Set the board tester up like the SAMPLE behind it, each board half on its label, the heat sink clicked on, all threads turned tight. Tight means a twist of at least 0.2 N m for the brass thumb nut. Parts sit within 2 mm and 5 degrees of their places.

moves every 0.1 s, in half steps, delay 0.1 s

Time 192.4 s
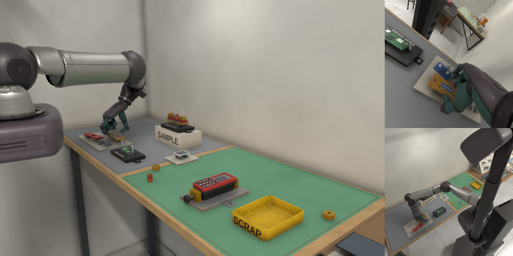C515 R419589560500600500421500439029t516517607i516578608m506543574r490541566l479539559e451517495

hold
hold
hold
hold
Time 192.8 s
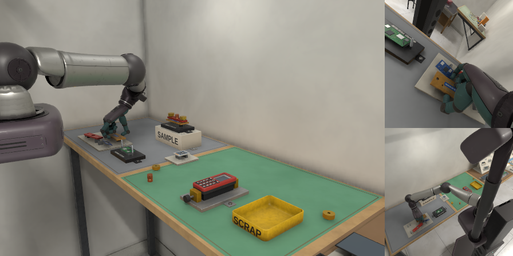C515 R419591560500600500420500439029t516517607i516578608m506543574r490541566l479539559e450518495

Rt501505500i501495500
hold
Ri501495500
Rt500503500i500495500
Rt500501499i500496498m500500499
Rt500505498i501493497m500500497r500500497l500500498
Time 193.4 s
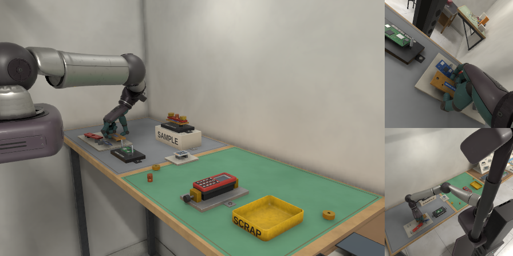C515 R419591560500600500420500439022t516521607i517572608m506543574r490541566l479539559e450518495

Rt501509497i502491496l501500497
Rm500500497r500500497
Rt501511497i501490497m500500497r500500497l501501497
Rm500500497
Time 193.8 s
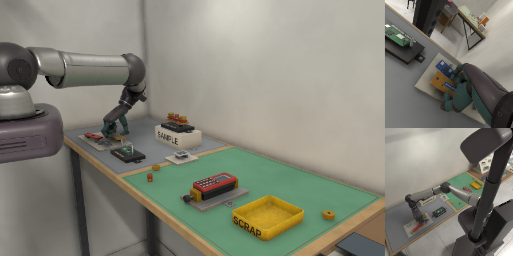C515 R419591560500600500420500439021t517521606i517571607m506543570r490541562l479539557e450518495

Rm500500497r500500497l500500498
Rm500500497r500500497l500500498
hold
Rm500500497r500501497l500501498
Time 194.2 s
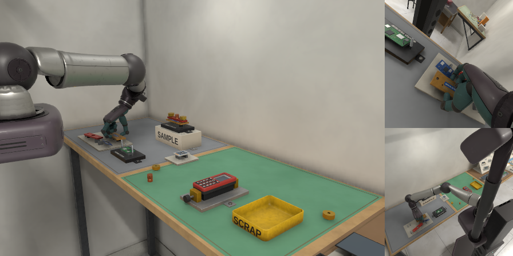C515 R419591560500600500420500439021t517521607i517571607m506543567r490541559l479540554e450518495

R499496496
R499484496
R499468496m500501498r499501499l500501499
R504444489e515476490
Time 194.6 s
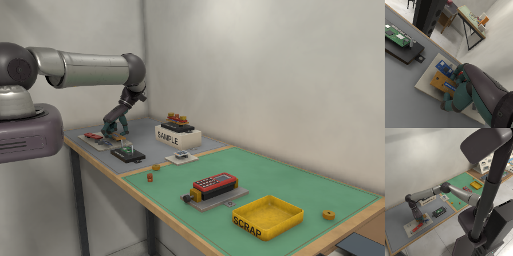C515 R419590560500600500420500439021t517521607i517571607m506543564r490542557l479541552e451516495

R509428477e530468477
R525432447e557464453
R537448415e576464426
R549468392499500498500e586472407
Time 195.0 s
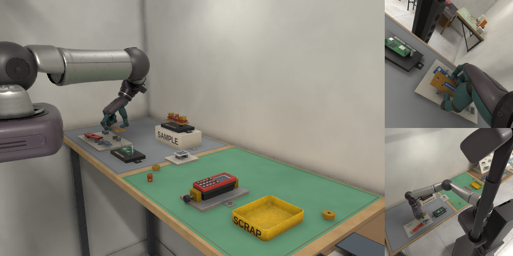C515 R421580555500600500421500439021t517521607i517571607m506544563r490542556l478541551e459511488

R553484380
R554494376
R554498376497500500500
R553500380e557486395
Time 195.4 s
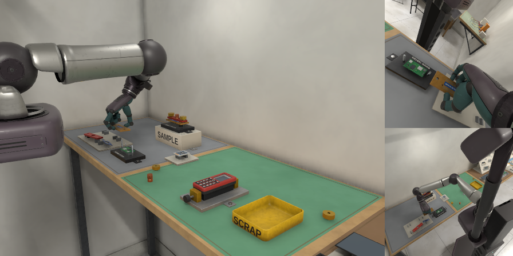C515 R431577536501600500420501439021t517521607i517571607m506544563r490542556l478541551e473506470

R546504391497500500500e545492408
R536510416e532500427
R526518441
R514520467
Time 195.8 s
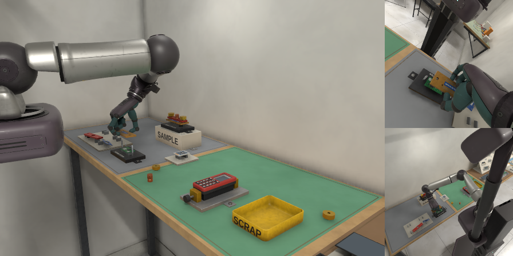C515 R438578520501600499420500439021t517521607i517571607m506544563r490542556l478541551e480506457

R507516483
hold
hold
hold
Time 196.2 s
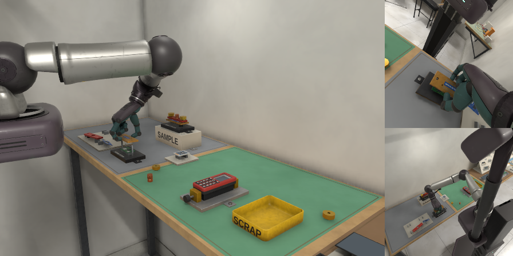C515 R440581517501600498420500439021t517521607i517571607m506544563r490542556l478541551e480506455

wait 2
R499500498500498497500
R499502498502498496500
R499504498505498496500
R500506497506500495500
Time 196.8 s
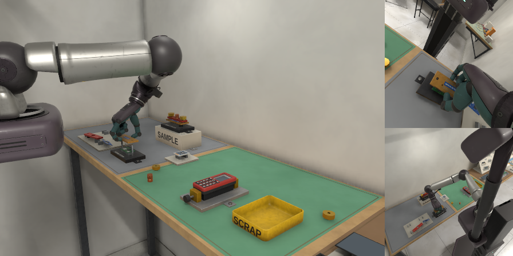C515 R440581517502600499421501439021t517521607i517571607m506544563r490542556l478541551e480506456

R502506496506500495500
R500508497
R499508496
R497508497
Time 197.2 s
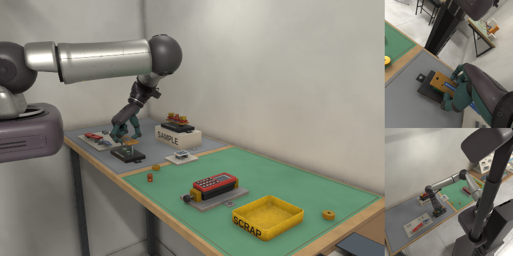C515 R440582517505600502421505439021t517521607i517571607m506544563r490542556l478541551e481506455

R497508497
R499506498
R500508497
R500508497
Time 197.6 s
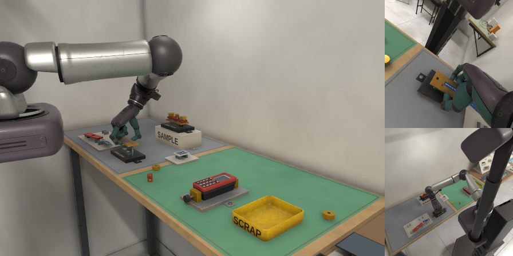C515 R440584517505600502421505439021t517521607i517571607m506544563r490542556l478541551e480506455

R500510497
R499510498
R499512498
R499510498
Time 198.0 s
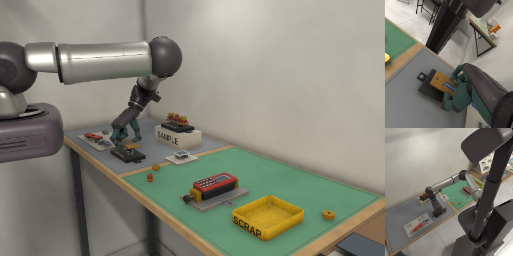C515 R440586517505600502421505439021t517522607i517571607m506544563r490542556l478541551e480507455

R500510497t500511496i501490498m500501500r500501499
R500510497
R500510497
R500510497
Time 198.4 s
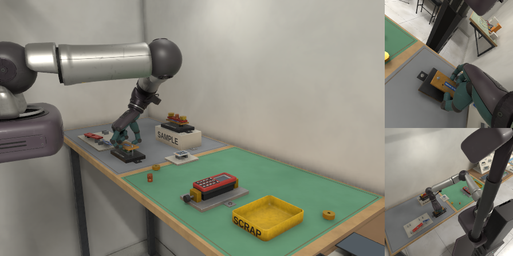C515 R440588517505600502421505439021t516522606i517572608m506545563r490543556l478542551e480508456

R499510498
R497510497
hold
R500504497
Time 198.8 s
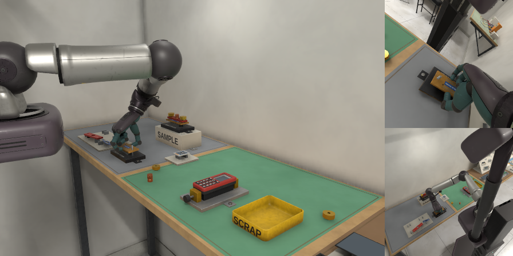C515 R440590517505600502421505439021t516523606i517572608m506545563r490543556l478542551e480509456

hold
hold
R499498498
hold
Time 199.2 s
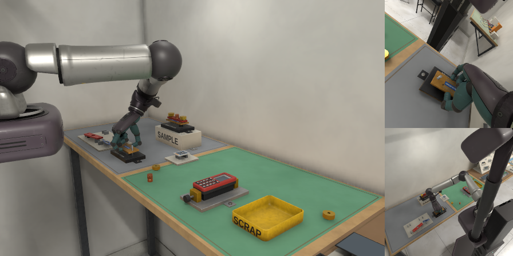C515 R440590517505600502421505439021t516523605i517572608m506545563r490543556l478542551e480509456

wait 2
Rt501508498i502490497
Rt500503499i500496499
R500500497t500499500i500501500
Rt499497500i499503500
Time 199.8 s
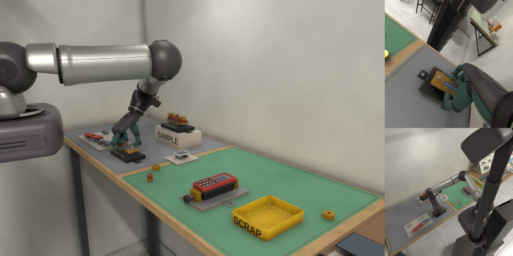C515 R440590517505600502421505439021t516523606i516573608m506545563r490543556l478542551e480509456

Rt498495501i500504500
hold
Rt500498500m500499502r500499502l500499502
Ri500501499m500498506r500498504
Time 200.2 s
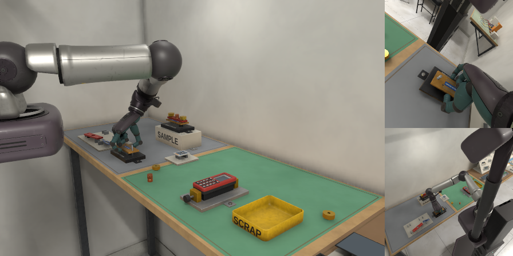C515 R440590517505600502421505439028t515518606i516577608m506545563r490543556l478541551e480509456

Rm500498507l501498505
R497486497t501499500m500499507r500499506l501499503
R497472497m500500506
R490448506500502500500r500500504l500500502
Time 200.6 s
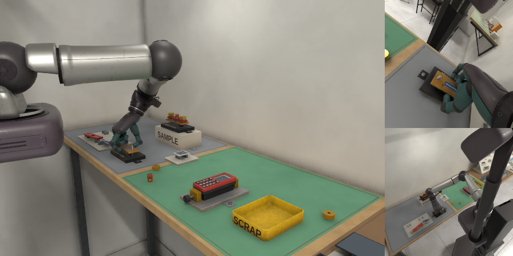C515 R440589517505600502421505439028t516518606i516577607m506543571r490541562l479540556e480508456

R479430521498504501500r500500502
R455434549500508503500r500500502l500500502e483482541
R431452576498514504500r500500502l500500502e471498567
R414474596498518504500e460514588
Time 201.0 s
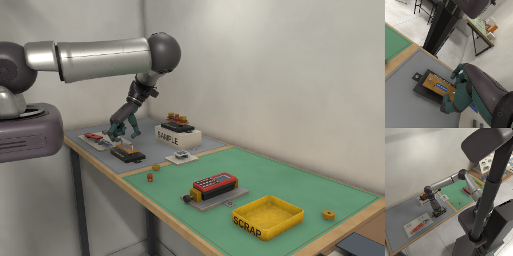C515 R436579522504600501419504441028t516517606i516577607m506543574r490540565l478539558e478504461

R407488604498520504500l501500501
R409504603500518506500
R415520595501516504500
R437536571
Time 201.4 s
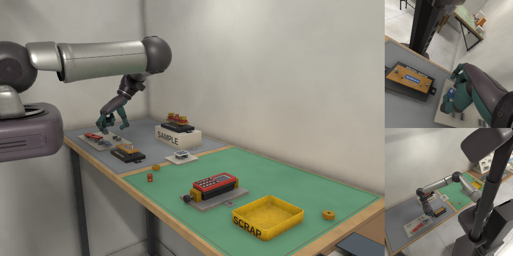C515 R421578539502600499413501450028t516517606i516577607m506543574r490541566l479539559e469507477

R460546542501508502500
R482540519
R493530504
hold
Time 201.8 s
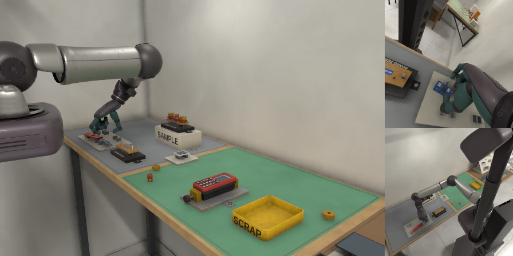C515 R414584546500600499411500454028t516517606i516577607m506543574r490541566l479539559e465511482

hold
hold
hold
hold
R500510497t500502500e498512501
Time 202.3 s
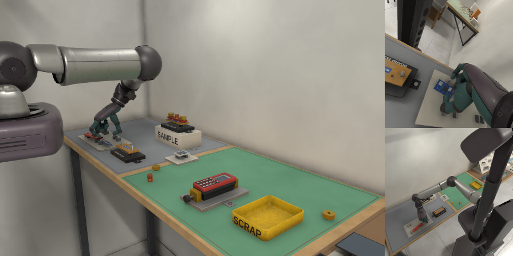C515 R414586546500600500411500454028t516517606i516577607m506543574r490541566l479539559e465512482

R500520497t500503499i500497499r500500499e498520501
R500526497t500503500i500496500r500499500
R500526497t500503500i500497500r500500499
R499518496t500501501r500500501
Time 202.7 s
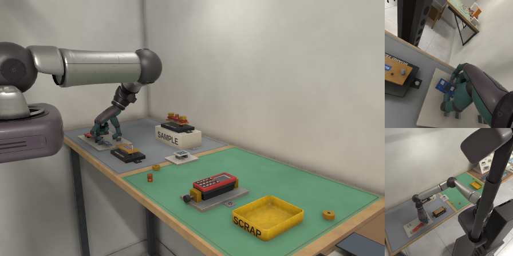C515 R414590546500600500411500454023t516520606i516574607m506543574r490540566l479539559e465515482

R499512496t500502499i500497499r500500499
R502506499t500499500i500500501r500500501
R506502500t500502499i500496499m500500499r500500499
R510500505t501499501i500501501m500500501r500500501
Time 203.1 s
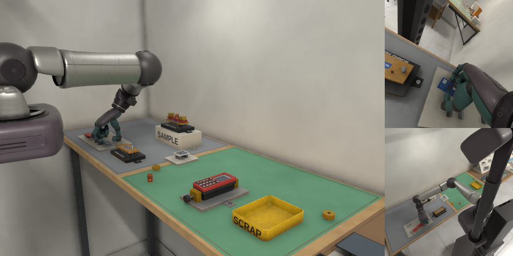C515 R414592546500600500411500454021t516521606i517572607m506543574r490540566l479539559e464516483

R512498505i500501500m500500501
R512498505
R512498505t500499500
R511498504r500500499
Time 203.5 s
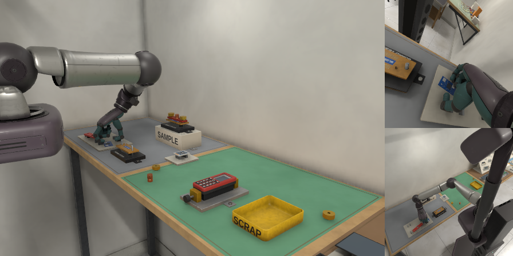C515 R416591547500600500411500454022t517521607i517573607m506543575r490540567l479539559e464516483

hold
R502490499
R497480497
R492474497
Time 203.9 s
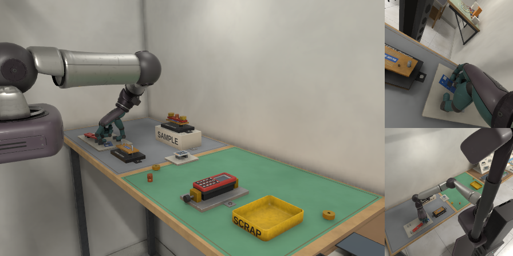C515 R417590548500600500411500454023t517520607i517573607m506543575r490540566l479539559e464515483

R489474496
R487478498
R490484498
hold
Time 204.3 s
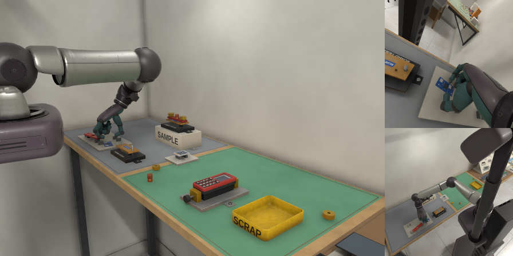C515 R416587548501600500411500454023t517520607i517573607m506543575r490540566l479539559e464513483

hold
R497498497
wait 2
R500500487501502502500
R499504477501504502500
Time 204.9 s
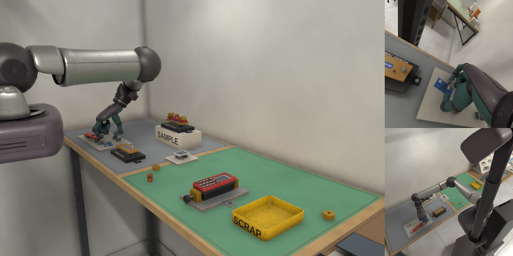C515 R415587548500600500411500454023t517520607i517573607m506543575r490540566l479539559e464513483

R499514469501508502500
R499526469501512502500e522516470
R500532476e516522478
R500534484e506524489
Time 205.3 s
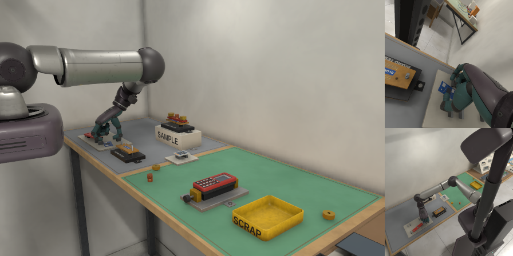C515 R415590543499600500409500459023t517520607i517573607m506543575r490540566l479539559e468514478

R499526493e500522497
R497518497e497514503
hold
hold
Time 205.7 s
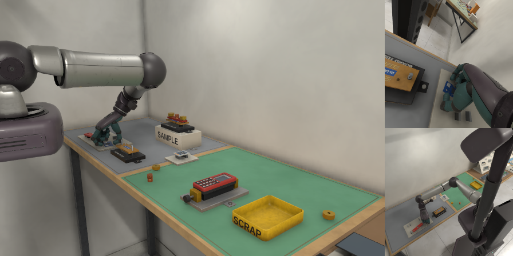C515 R415594543499600500409499459023t517520607i517573607m506543575r490540566l479539559e468517478

R500500497
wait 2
Rt500505500i500496501
hold
Ri500495500
Rt500502500i500495500
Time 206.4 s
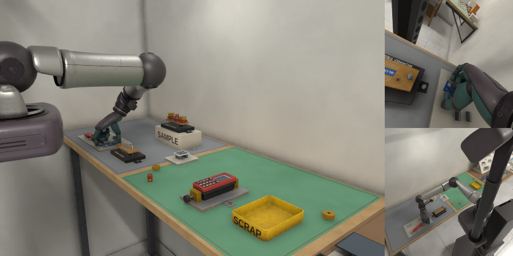C515 R415594543499600500409499459017t517525607i517570608m506543575r490540566l479539559e468517478

Rt500502500i500495500
Rt500498500i500499500
Rt500500499i500498499m500500499
Rt500502499i501497499m500500497r500500497l500500498
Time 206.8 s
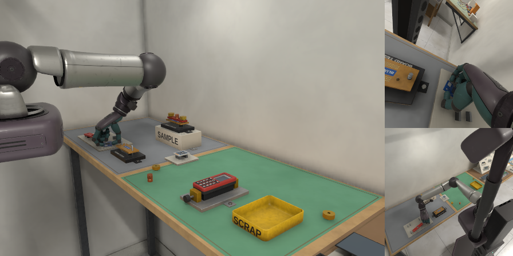C515 R415594543499600500409499459016t517524606i517568607m506543574r490540566l479539559e468517478

Rt500502499
Rt500503499i500496499m500500497r500500497l500500497
Ri500495499m500500497r500500497
Rm500500497l500501498
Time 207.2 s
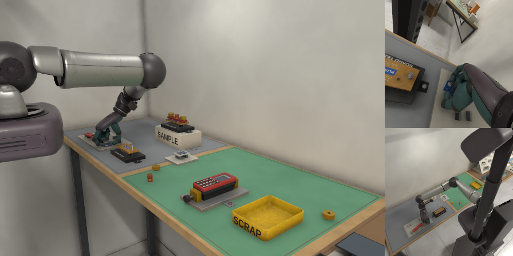C515 R415594543499600500409499459016t517525606i517568607m506543570r490540562l479540556e468517478

Rm500500497r500501498
hold
R499498498t501504499m500501498r500501499l500500499
R499484498i501494498m500501498r500501498l500500498
R500464497t500505498m500501498l500501498
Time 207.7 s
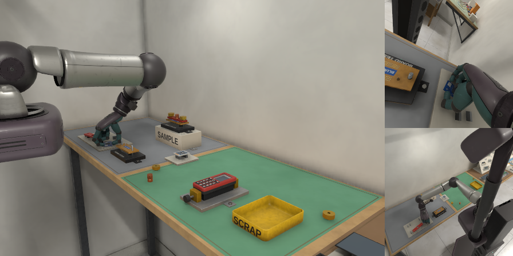C515 R415594543499600500409499459016t517525607i517568607m506544567r490541560l478540554e468517478

R502434493500496500500t500507498i501493498m500501497r500501498l500501498
R509410487500492500500
R531408463500486500500m500500498r499501498l500500498e522452468
R556422433499480498500e535458443
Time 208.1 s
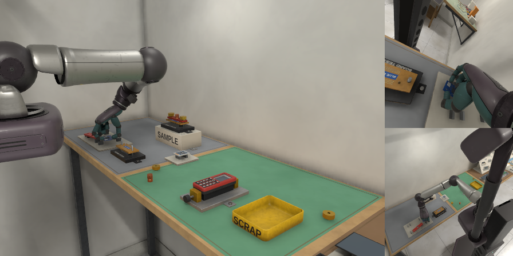C515 R416583542499600500410500457016t517525607i517567608m506545564r490542558l478541552e470509476

R578450406499476498500
R588474394499474498500
R591492392499476498500
R588500397499478498500e536488413
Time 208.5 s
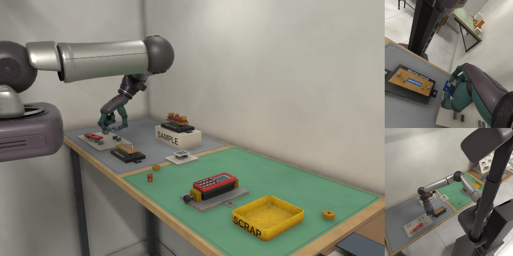C515 R429575528500600500416500445016t517525607i517567608m506545563r490543556l478541551e477504462

R573506413499484498500
R554512434
R531514460
R516514481
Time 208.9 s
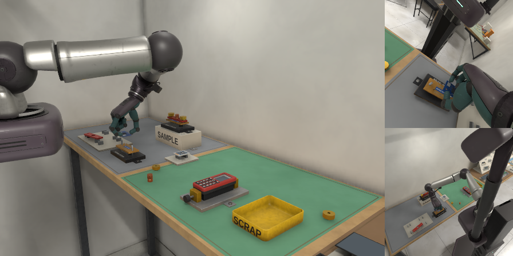C515 R441577514500600500421501438016t517525607i517567608m506545563r490543556l478541551e482503451

R505510493
hold
hold
hold
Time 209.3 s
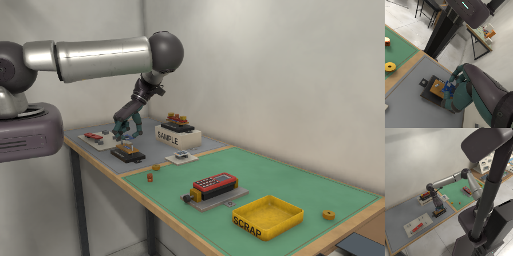C515 R442578513501600500421500438016t517525607i517567608m506545563r490543556l478541551e482504451

hold
R497500497
R497504497500498500500
R499508496500496500500
R500510497502494499500
R500510497502494499500
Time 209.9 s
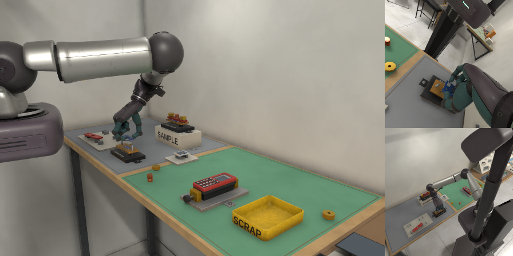C515 R442579513501600500422500437016t517525607i517567608m506545563r490543556l478541551e482504452

R500510497503494500500
R500510497
R500510497
R500510497
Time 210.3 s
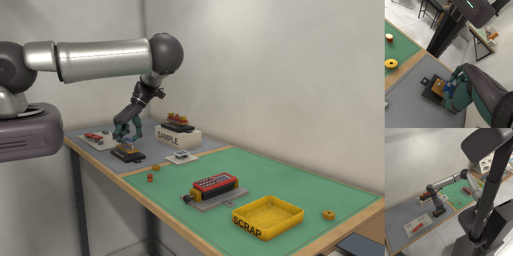C515 R442581513501600501424501435016t517525607i517567608m506545563r490543556l478541551e482505452

R497510497
R497510497
R497510497
R499510498
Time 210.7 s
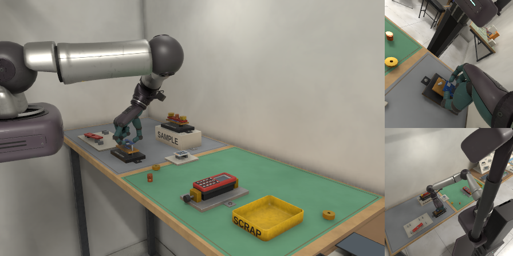C515 R442583513501600501424501435016t517525607i517567608m506545563r490543556l478541551e481506452

R500510497
R500510497
R500508497
R499506498502500499500
